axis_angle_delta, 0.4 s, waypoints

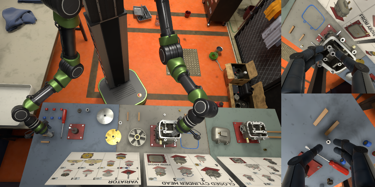R 323 -618 50, 0 0 -100, -94 -33 0, 25, tips 0 -22 145, 12 20 147, -12 20 147. L 707 29 255, 1 0 -100, 15 -99 0, 28, tips 0 26 147, 12 -19 147, -12 -19 146. Base. Camera 740 -252 1080, -34 23 -91, 48 88 4

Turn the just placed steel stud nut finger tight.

right position: 0.0 0.1 0.0; rotation: -0.94 -0.33 0.07 0.1; gripper: 2.6; thumb: 0.0 0.0 0.1; index: 0.0 0.0 0.0; middle: 0.0 0.0 0.0
left position: -0.4 -0.9 -0.2; rotation: -0.41 0.74 -0.54 0.1; gripper: 2.2; thumb: 0.0 -0.6 -0.1; index: 0.0 0.0 0.0; middle: 0.0 0.0 0.0
base: 0.0 0.0 0.0
